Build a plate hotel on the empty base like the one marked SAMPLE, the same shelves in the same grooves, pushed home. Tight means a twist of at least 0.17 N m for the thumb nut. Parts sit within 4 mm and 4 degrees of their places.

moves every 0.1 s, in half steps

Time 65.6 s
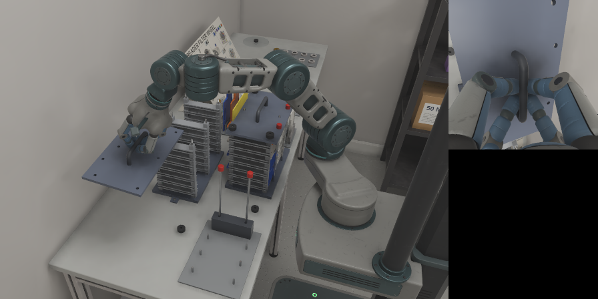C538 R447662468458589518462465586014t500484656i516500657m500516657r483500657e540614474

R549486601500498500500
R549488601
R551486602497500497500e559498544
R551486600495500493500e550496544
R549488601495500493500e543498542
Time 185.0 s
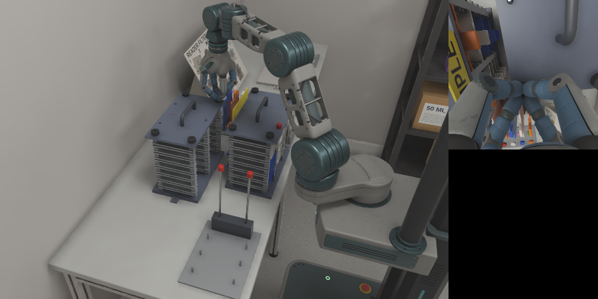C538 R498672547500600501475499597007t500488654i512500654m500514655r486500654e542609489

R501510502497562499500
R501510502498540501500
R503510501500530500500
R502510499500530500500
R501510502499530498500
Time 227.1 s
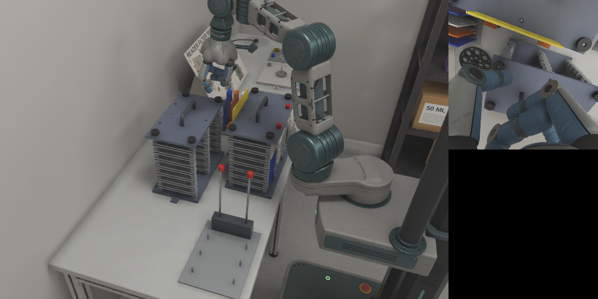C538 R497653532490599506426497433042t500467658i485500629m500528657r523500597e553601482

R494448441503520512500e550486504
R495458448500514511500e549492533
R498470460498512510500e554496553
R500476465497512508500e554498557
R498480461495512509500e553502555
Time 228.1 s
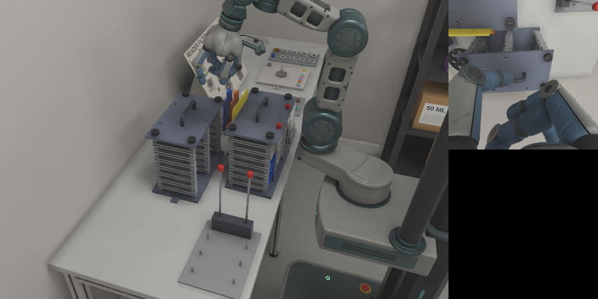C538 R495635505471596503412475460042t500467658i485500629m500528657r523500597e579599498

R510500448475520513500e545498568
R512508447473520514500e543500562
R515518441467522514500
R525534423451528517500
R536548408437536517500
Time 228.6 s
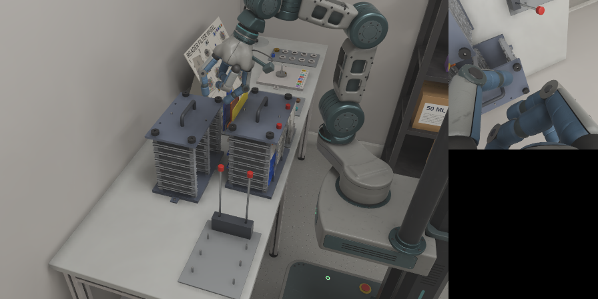C538 R498638491458590486411457487042t500467658i485500629m500528657r523500597e593599511

R548558400430544509500
R553562398429548498500
R560566402438552483500
R565568410450552470500e529506535
R565570419457554462500
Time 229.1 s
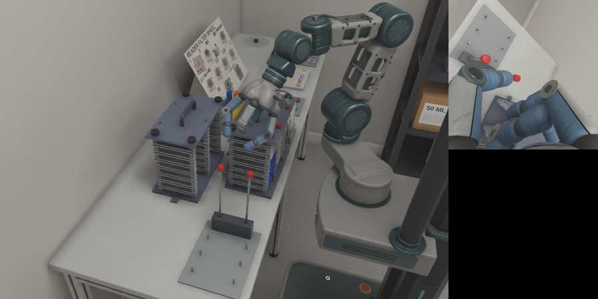C538 R514657463450577461420476555042t500467658i485500629m500528657r523500597e611601518

R559568435466550462500
R539562459475536474500
R519552479485520485500
R508528492493508494500
R502508499497502499500
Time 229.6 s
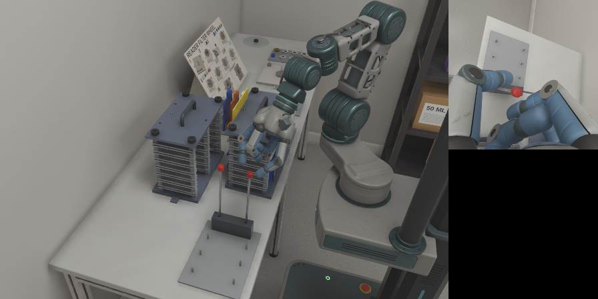C538 R521669454453579460434499575042t500467658i485500629m500528657r523500597e608601522

R500500500
hold
R500504500
R498514501
R498524501502498499500
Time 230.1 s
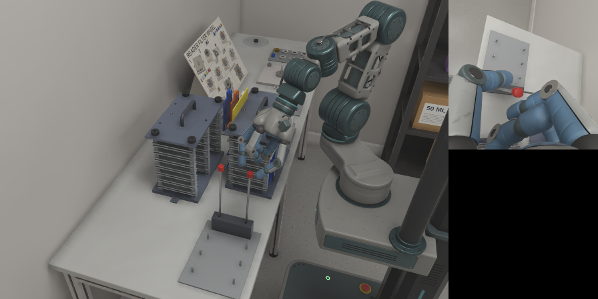C538 R521671455454579459434499575042t500467658i485500629m500528657r523500597e608601522

R500528500
R500524500
R501514502
hold
hold
Rt500504500m500496500
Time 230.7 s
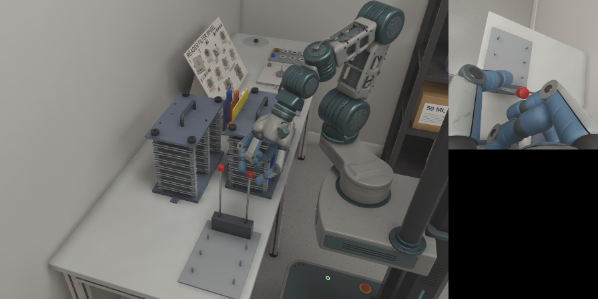C538 R521675455454579459433499574042t500467658i485500629m500528657r523500597e606601521

Rt500505502m500496501
Rt500506501m500491496
Rt500508500m500491496
Rt500510498m500491496
Rt500510498m500491496
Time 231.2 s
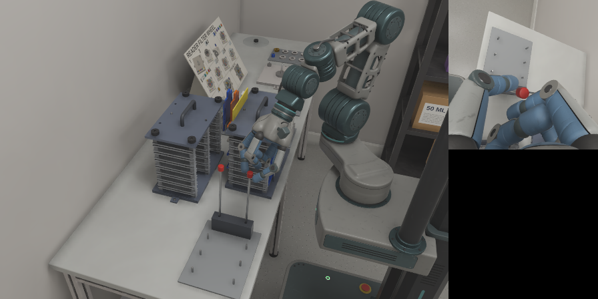C538 R521675455454579459433499574019t500479658i485500629m500517654r523500597e606601521

Rt500510497m500492496
Rt500510497m500492496
Rt500511496m500492496
Rt500511496
Rt500511495m500491495
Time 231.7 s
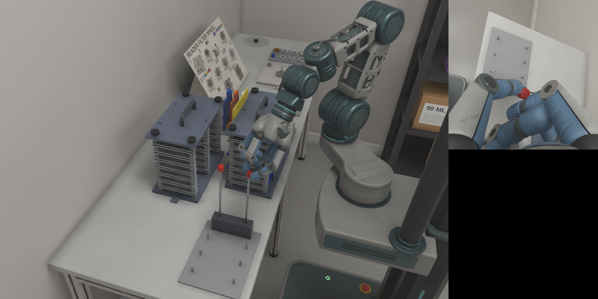C538 R521675455454579459433499574010t500486657i485500629m500515653r523500597e606601521

Rt500510496
R500496500
R500472500m500489494
R500444500500502500500
R499426503500504500500
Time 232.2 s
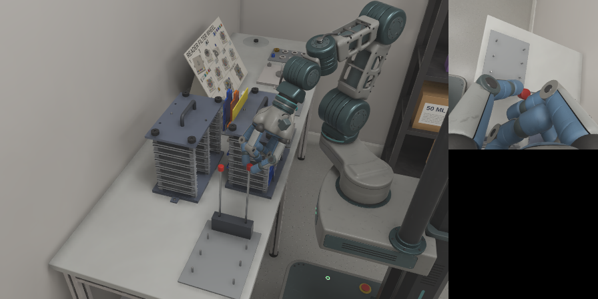C538 R521667455454579460434499575010t500487657i485500629m500516653r523500597e608601522

R492418508501506497500
R475416528505514496500
R456416550507520497500
R444414566508522499500
R438414573508524499500
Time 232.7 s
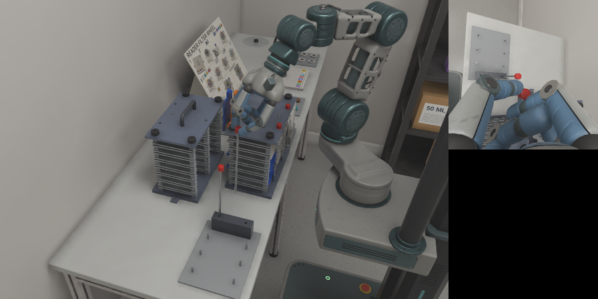C538 R511644467450582471446497584010t500487657i485500628m500516653r523500597e608601520

R436414574506526499500
R436414572505526502500
R435412570503528503500
R432410569503528501500
R429410568501530502500
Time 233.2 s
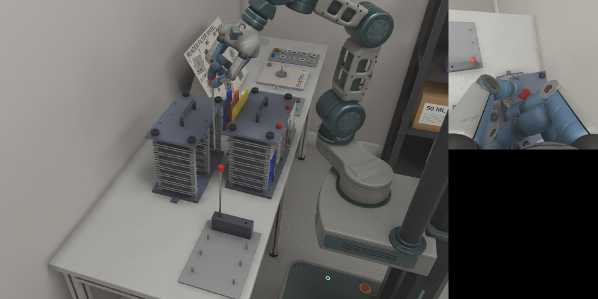C538 R495621486445582486467495594010t500487657i485500628m500516653r523500597e596599512

R428414571499532503500
R429420577497532503500
R429428588497532503500
R433442601499534503500
R435458610499536503500
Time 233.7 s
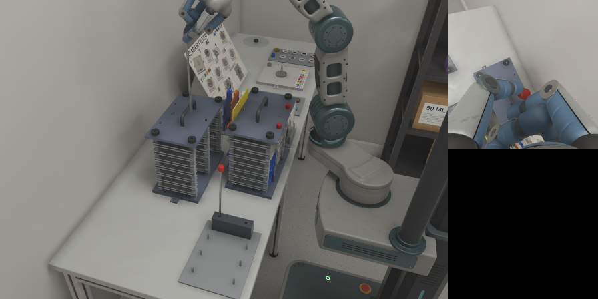C538 R478602508442581499496498600010t500487657i485500628m500516653r523500597e570599506

R440478616499534503500
R445498623501532502500
R450518620502532504500
R454534610502532504500
R470548585502526504500
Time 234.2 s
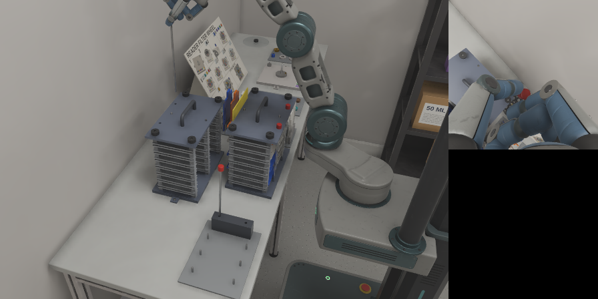C538 R466605537442580515524499597010t500487657i485500628m500516653r523500597e550605511

R479560557502518504500
R491558528502512504500
R498548510
R499528503
hold
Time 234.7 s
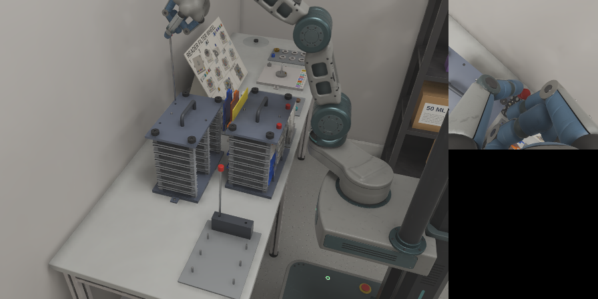C538 R464617543442579519531499595010t500487657i485500628m500516653r523500597e561602512

hold
hold
hold
R500502500497500499500
R502502499495500498500
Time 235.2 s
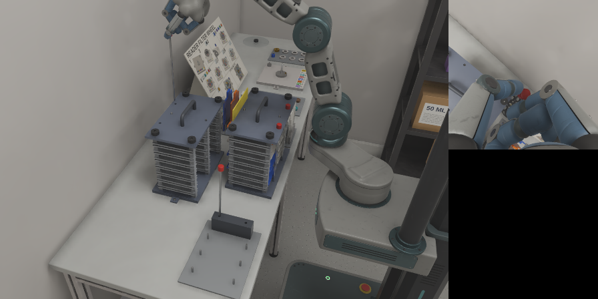C538 R464617543442580518530500595010t500487657i485500628m500516653r523500597e561602512

hold
R502500499497500499500
hold
hold
hold
R500502500
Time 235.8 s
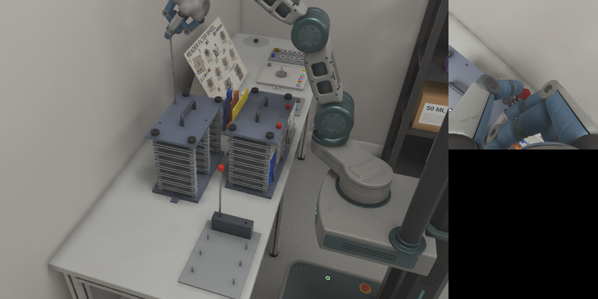C538 R464617543443580517531502595010t500487657i485500628m500516653r523500597e560603514

R500504500
R500504500
R500506500e498508496
R500508500e499510498
R499508498e498510501
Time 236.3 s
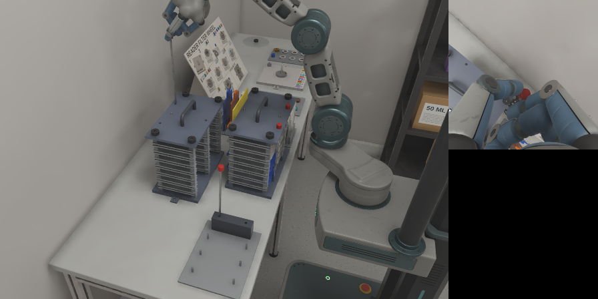C538 R464619543443580517531501595010t500487657i485500628m500516653r523500597e560605514

R502506499e498506501
R503508501e500508500
R500508500e500506500
Re500508500
R500502500
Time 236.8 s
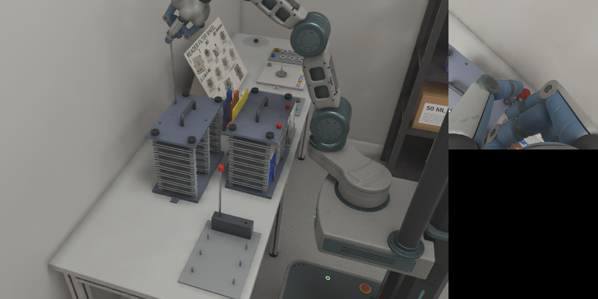C538 R464621543443580517531501595010t500487657i485500628m500516653r523500597e560607514

R500502500
hold
hold
hold
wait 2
R501522502500494500500
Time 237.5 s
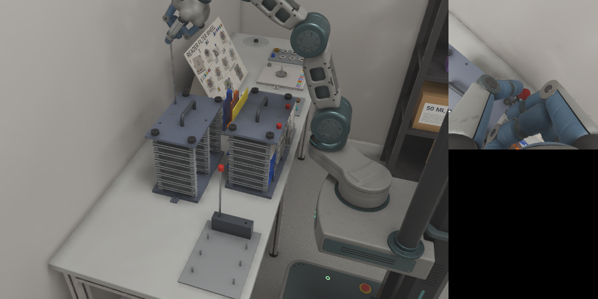C538 R464621543443580517531502595010t500487657i485500628m500516653r523500597e560607514

R501546502501486497500
R504568505499478498500
R503582501500472500500
R504590500498470501500
R504590500498470501500
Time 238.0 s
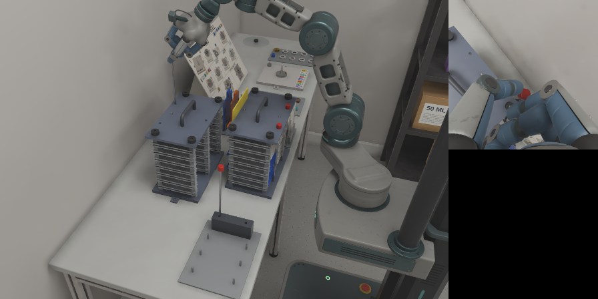C538 R465638543441581507512500599010t500487657i485500628m500516653r523500597e568609521

R503590501498470501500
R503586501498472501500
R503572501498476501500
R501554502499482503500
R501528502501490502500
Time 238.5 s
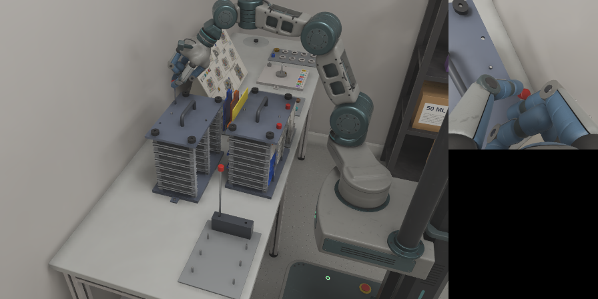C538 R465659543441580493489501599010t500487657i485500628m500516653r523500597e570611527

R503508501500496500500
hold
hold
hold
R497506499
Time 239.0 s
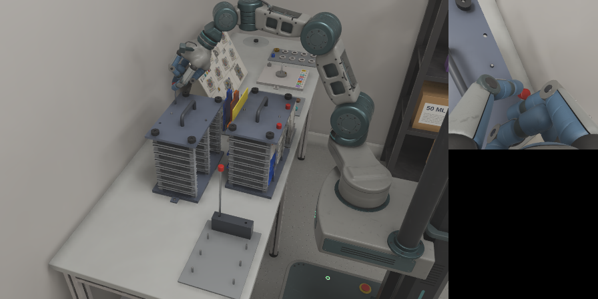C538 R465660543441580492488501599010t500487657i485500628m500516653r523500597e570611527

R497510499
R498508501
hold
R500500500
hold
hold
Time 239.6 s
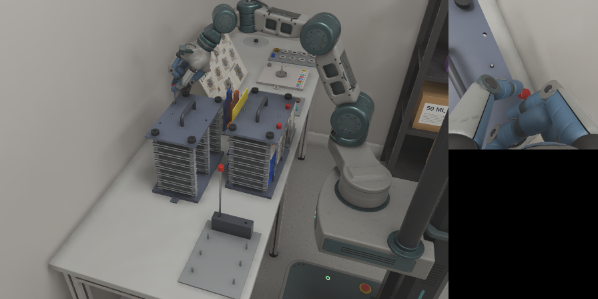C538 R465661543441580492488501599010t500487657i485500628m500516653r523500597e570611527

R502498499497502499500
hold
hold
hold
R500504500e503508501
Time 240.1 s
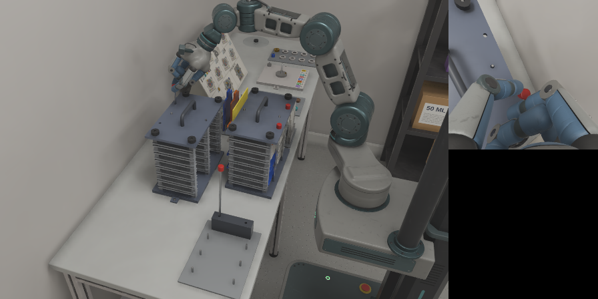C538 R465661543441580491488502599010t500487657i485500628m500516653r523500597e570611527

R500518500e503522501
R500534500e503536501
R500544500e502542499
R500542500e502544499
R500534500e502540499
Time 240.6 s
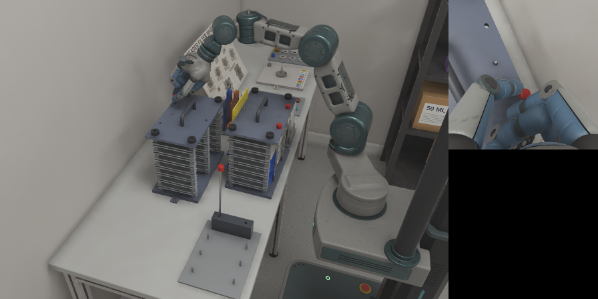C538 R465671543441580491489502599010t500487657i485500628m500516653r523500597e570620527

R502518499e502522499
hold
R500500500
hold
hold
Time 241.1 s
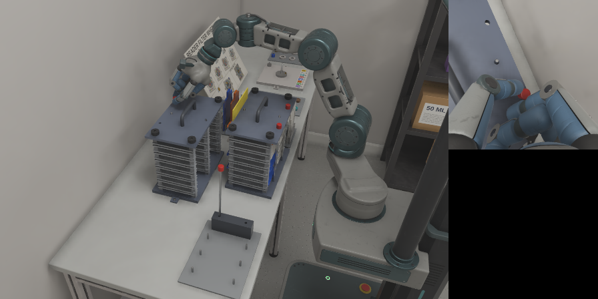C538 R465673543441580491488502599010t500487657i485500628m500516653r523500597e570623527

hold
hold
R500502500
R500504500
R500506500e502508499
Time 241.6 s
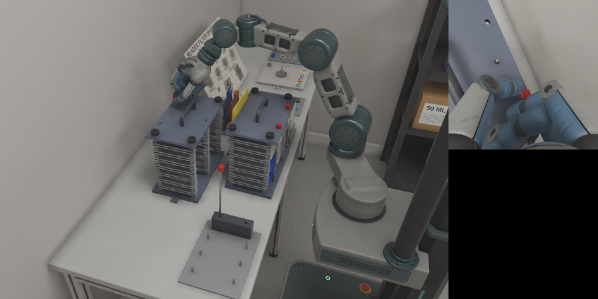C538 R465673543441580491488502599010t500487657i485500628m500516653r523500597e570623527

R500508500e502512499
R500506500e502510499
R500502500e502504499
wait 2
Rt500494499m500504499
hold
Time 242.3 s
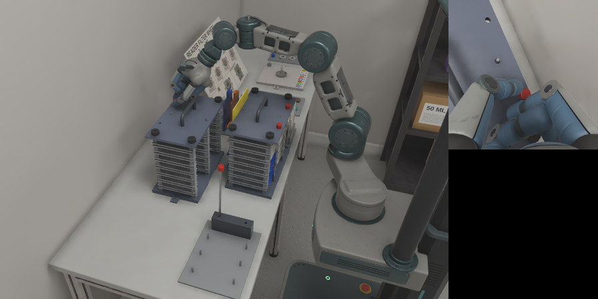C538 R465674543441580491489502599011t500486657i485500628m500516653r523500597e570625527

hold
Rt500493499m500504499
Rt500493501m500507503
Rt500495501m500503502
Rm500499501
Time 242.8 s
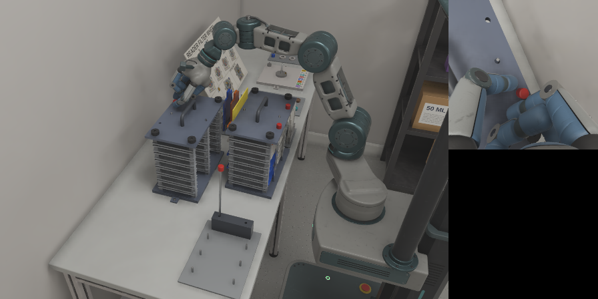C538 R465674543441580492489502599028t500475657i485500628m500522654r523500597e570625527

Rt500500501m500498501
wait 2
Rm500501502
hold
R500498500m500502502
R500484500
R500470500
R500466500m500501501
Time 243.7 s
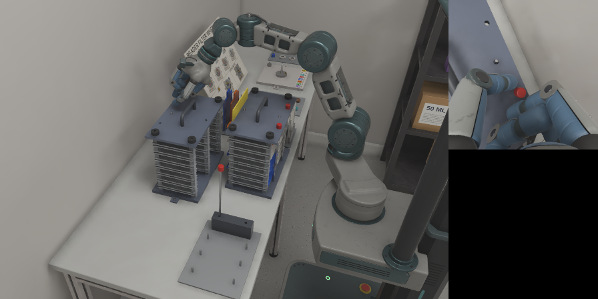C538 R465671543441580491489502599029t500476658i485500628m500524657r523500597e570625528

R499470498
R500482500
hold
hold
hold
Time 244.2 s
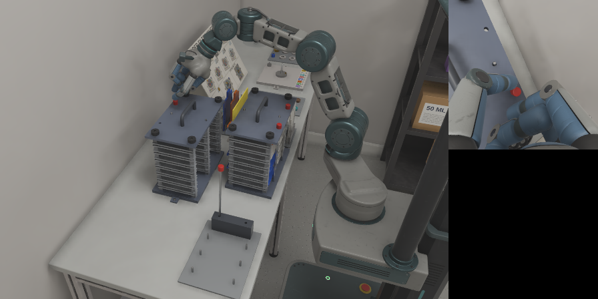C538 R465667543441580491488502599030t500476658i485500628m500524658r523500597e568624528

Rt500492500m500504500
hold
hold
hold
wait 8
R500494500
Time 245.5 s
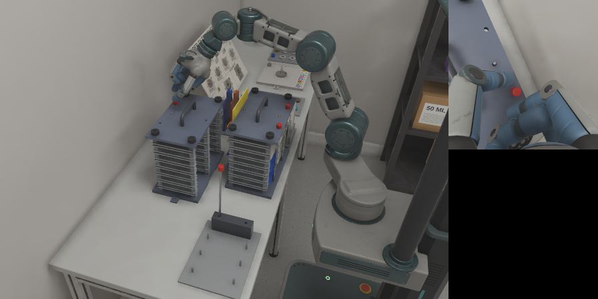C538 R465667543441580491488502599042t500468658i485500628m500528658r523500597e568624528

R500482500e503484501
R499466498e503466501
R500452500e502454499
R500446500e499454498
R500448500e497456499
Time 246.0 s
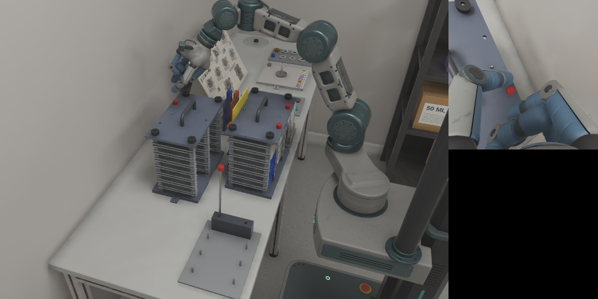C538 R465657543441580492489502599042t500468658i485500628m500528658r523500597e568616528

R500456500e500460500
R500466500e503460501
R500478500e504466500
hold
hold
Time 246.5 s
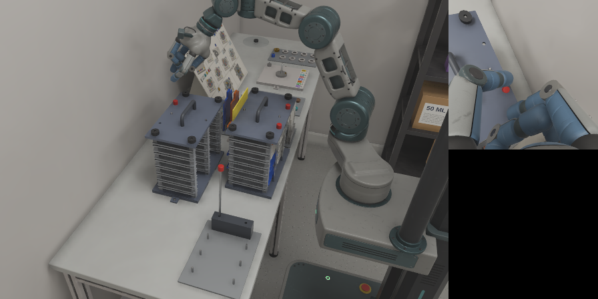C538 R465649543441581491488502599042t500468658i485500628m500528658r523500597e569607528

hold
hold
hold
R513506470500496500500
R529510437500492500500
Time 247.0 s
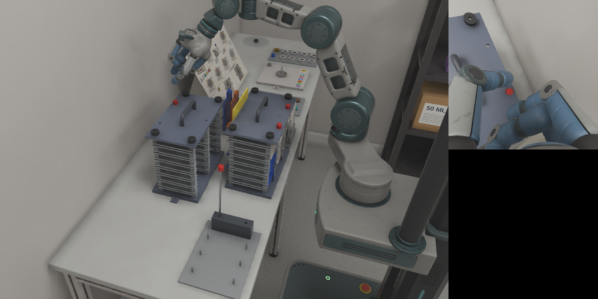C538 R466651539442581490486502599042t500468658i485500628m500528658r523500597e570607527

R546512410501488502500
R551514397501484502500
R554516389501480502500
R555516386501478502500
R558516389503476501500
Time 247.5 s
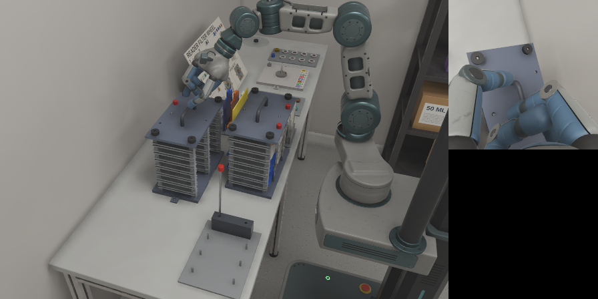C538 R480654510442579482470500596042t500468658i485500628m500528658r523500597e587600517

R559518391503474501500
R559518391502474499500
R557520390502474499500
R554520389502472499500
R549520389499472498500
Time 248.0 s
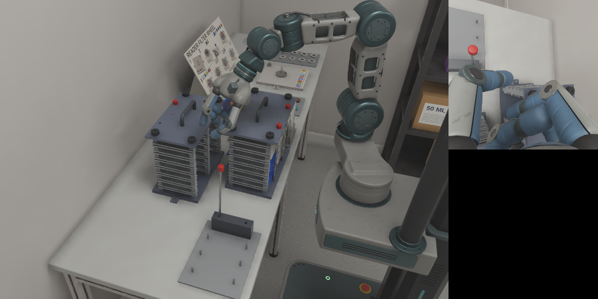C538 R494660480447579470448498586042t500468658i485500628m500528658r523500597e598598513

R546524390497472499500
R538530398497474499500
R525536428497480499500
R513542464498486501500
R505530487
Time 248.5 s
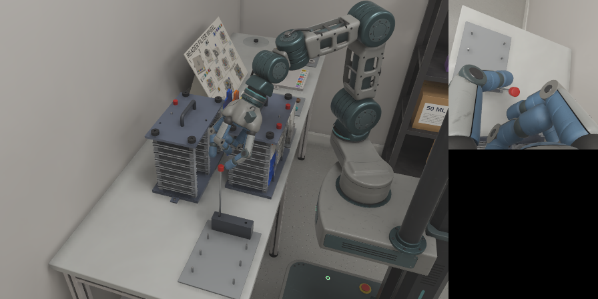C538 R501668461453579461434499575042t500468658i485500628m500528658r523500597e597598512

hold
hold
hold
R499512503499500498500
R500522504
R500528504499500498500
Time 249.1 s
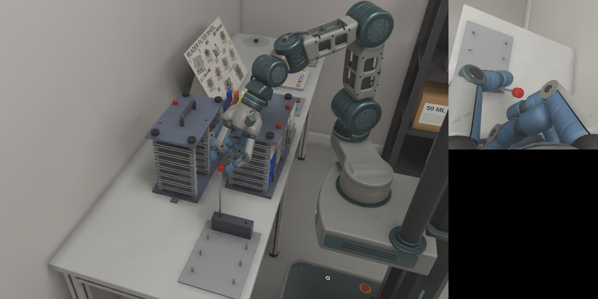C538 R501672461454579460434499575042t500468658i485500628m500528658r523500597e595598511

R501524502
R500514500
hold
hold
hold
Rt500505502m500496501
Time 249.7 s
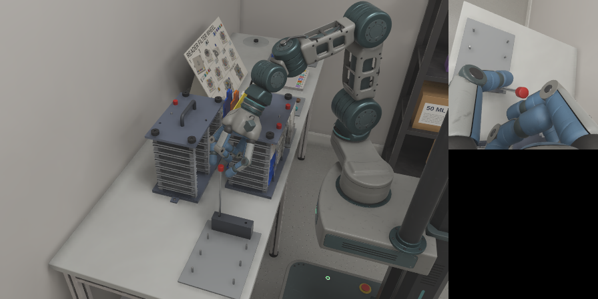C538 R502675461454579459434500575042t500468658i485500628m500528658r523500597e594598511

Rt500506501m500491496
Rt500507501m500490497
Rt500510498m500491496
Rt500511498m500491496
Rt500511497m500491495
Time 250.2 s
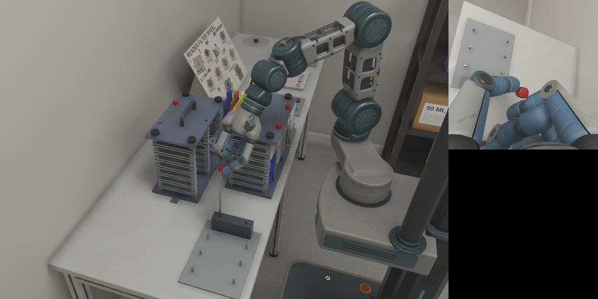C538 R502675461454579459434500575015t500482657i485500628m500515653r523500597e594598511

Rt500511497m500492496
Rt500511496m500492496
Rt500512495
Rt500510495m500491495
hold
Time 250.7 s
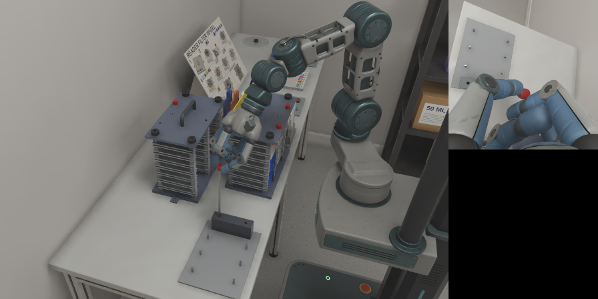C538 R502675461454579459434500575010t500487657i485500628m500515653r523500597e594598511

Rm500489494
R500496500
R502474499
R501448497
R501428497
R499416498500502500500
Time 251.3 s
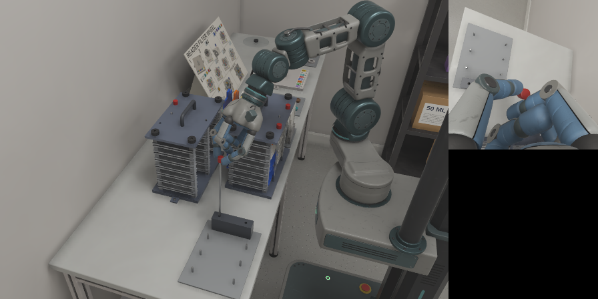C538 R502665461454579459434500575010t500487657i485500628m500515653r523500597e597598512

R486404504502508499500
R469398509503516497500
R444402518505522496500
R425410524505524498500
R413420532504528498500
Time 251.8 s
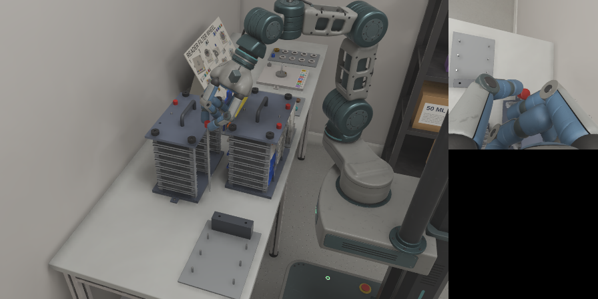C538 R494642464451581467443499582010t500487657i485500628m500515653r523500597e590598511

R411424537499534498500
R415424546493540499500e419514481
R419426555488546499500
R428430571487550499500
R434436579487550499500
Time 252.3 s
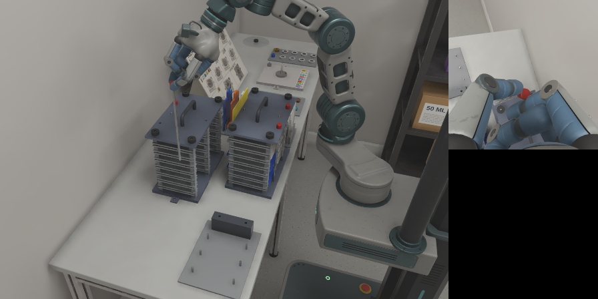C538 R471620479444581483479506598010t500487657i485500628m500515653r523500597e569601506

R445450583493544499500e438504483
R453462586500536500500e458492468
R461472580506530499500e469486455
R468482577509526500500e470486447
R472488576511526500500e471490439
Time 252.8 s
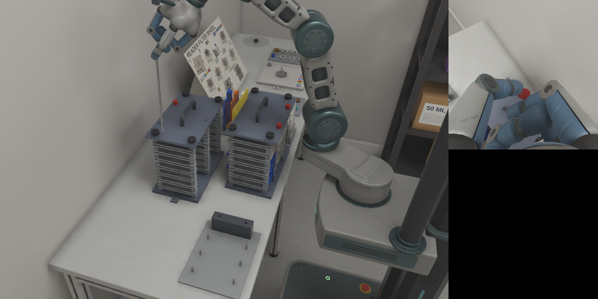C538 R460611500441581500511508599010t500487657i485500628m500515653r523500597e557600500

R474494570511526500500e467494436
R477506562510524502500e476496434
R481516552510522502500e483498437
R490530537508518503500e500496445
R495536519505512502500e515496459
